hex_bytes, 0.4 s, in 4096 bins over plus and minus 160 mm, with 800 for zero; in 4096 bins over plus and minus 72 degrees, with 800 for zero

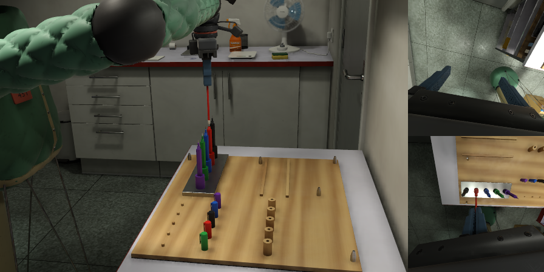R -1 282 1243, 0 100 0, 8 0 -100, 3. L 18 235 1812, 0 100 0, -18 0 -98, 110. Base. Camera 555, -1 34 94, 100 4 0

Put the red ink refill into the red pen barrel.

8107FF8697F27FC800FF9800800800800800800000800800800
